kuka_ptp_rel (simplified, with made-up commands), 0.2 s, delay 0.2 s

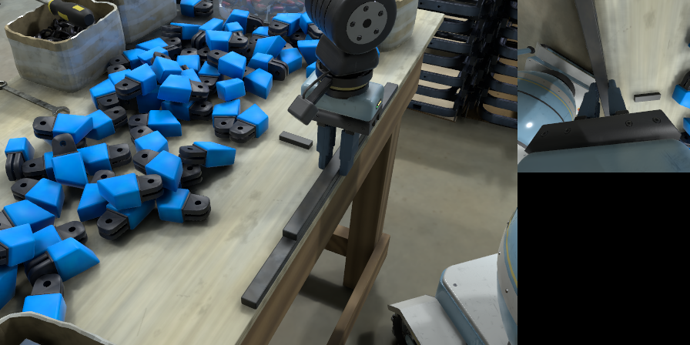R joints -91 34 1 121 -2 25 138, 145 539 29, 0 0 -100, 71 71 0, 20. Camera -424 818 541, 73 -21 -65, -30 -95 -2

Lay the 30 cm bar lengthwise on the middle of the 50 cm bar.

PTP_REL {A1 0.05, A2 0.08, A3 0.00, A4 -0.05, A5 0.00, A6 -0.03, A7 -0.04}
GRIP(39.8)
